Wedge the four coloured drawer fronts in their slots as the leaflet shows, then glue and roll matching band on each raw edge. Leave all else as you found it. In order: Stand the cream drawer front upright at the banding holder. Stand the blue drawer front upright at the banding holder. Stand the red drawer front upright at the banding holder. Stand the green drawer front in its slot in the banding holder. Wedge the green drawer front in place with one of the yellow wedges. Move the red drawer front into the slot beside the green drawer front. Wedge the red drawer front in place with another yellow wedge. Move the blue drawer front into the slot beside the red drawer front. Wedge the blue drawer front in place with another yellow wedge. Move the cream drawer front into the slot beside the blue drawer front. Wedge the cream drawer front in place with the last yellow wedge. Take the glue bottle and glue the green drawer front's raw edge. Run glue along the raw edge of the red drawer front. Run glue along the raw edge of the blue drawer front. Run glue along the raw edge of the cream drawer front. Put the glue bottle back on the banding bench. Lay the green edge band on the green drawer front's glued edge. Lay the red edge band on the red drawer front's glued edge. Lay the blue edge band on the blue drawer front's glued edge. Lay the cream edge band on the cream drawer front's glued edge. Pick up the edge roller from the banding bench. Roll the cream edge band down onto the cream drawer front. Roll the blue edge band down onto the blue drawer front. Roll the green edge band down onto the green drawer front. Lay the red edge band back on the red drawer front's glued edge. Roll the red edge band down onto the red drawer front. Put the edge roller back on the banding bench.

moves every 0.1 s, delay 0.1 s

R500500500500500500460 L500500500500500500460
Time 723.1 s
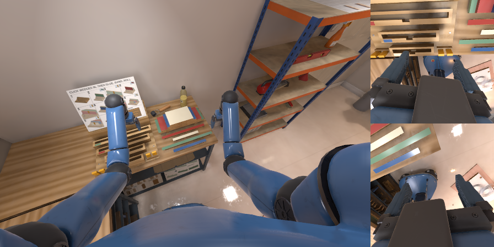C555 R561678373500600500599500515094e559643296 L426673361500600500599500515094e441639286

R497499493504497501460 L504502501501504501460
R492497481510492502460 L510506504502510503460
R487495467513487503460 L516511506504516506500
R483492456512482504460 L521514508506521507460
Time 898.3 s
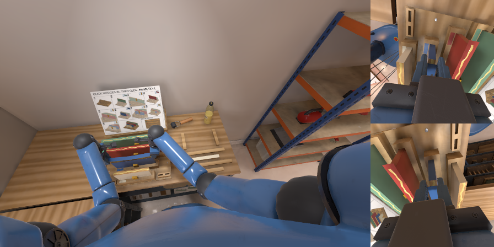C555 R459694332478597496515500401023e530646279 L395695322500600500485500599022e438652256

L500500500
hold
R500500500
hold
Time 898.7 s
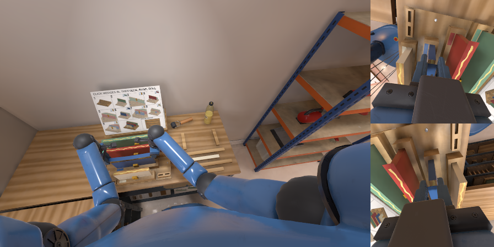C555 R459694332478597496515500401023e530646279 L395695322500600500485500599022e438652256

R500504500 L500503501
R500510500 L500510501
R501513500 L500513500
R501512500 L500512499
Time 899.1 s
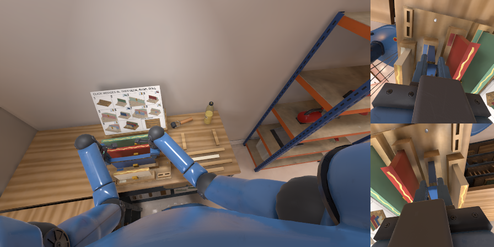C555 R459697332478597496515500401023e530646279 L395698322500600500485500599022e438652256

R500509499 L500508500
R500504500 L500504500
R500501500501500500503 L500502500501500500503
R500500500
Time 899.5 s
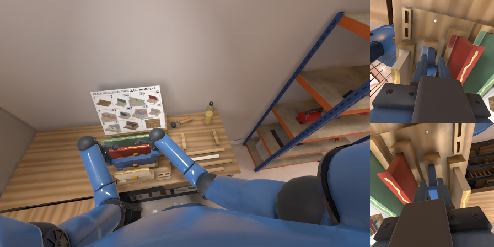C555 R459700332478597496515500401023e530646278 L395701322500600500485500599022e438652256

hold
hold
hold
R500500500
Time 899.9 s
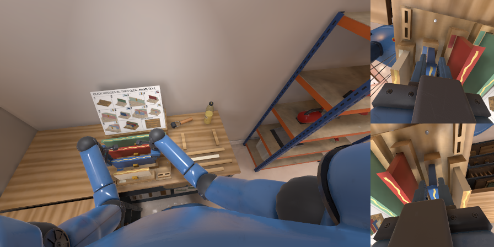C555 R459700332478597497515500401026e530646278 L395701322500600500485500599025e438652255

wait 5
R501499500 L501499499
hold
hold
R500500499
hold
R500499500500500500510 L500500500500500500510
R500499500 L500499500
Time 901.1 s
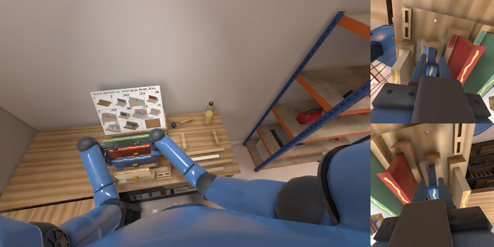C555 R460700332478597497515501401026e530647278 L395701322500600500485500599025e438652255

R500498500 L500498500
R500495500 L500495500
R501490500 L501490500
R505483500 L506483501
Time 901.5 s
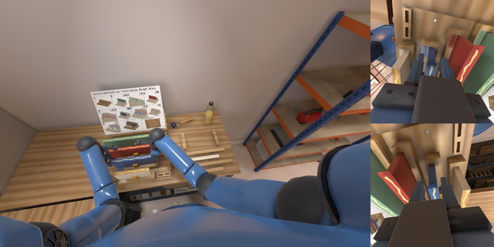C555 R460699332478597497515500401036e530647278 L395700322500600500485500599035e438652255

R512479501 L513479502
R527486504 L530486504501500500500
R541496506501500500500 L546495506
R547500506502500501500 L553499507501501501500
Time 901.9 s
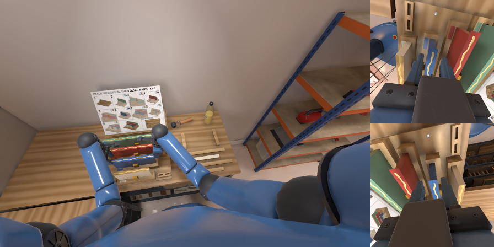C555 R466692333478597497515501401036e534648277 L402693323500600501485499599035e441652254

R548500506 L554500508502500501500
R547501506501500501500 L553501508502500500500
R546501506502500500500 L552501507502500499500
R545501507502500500500 L551501507
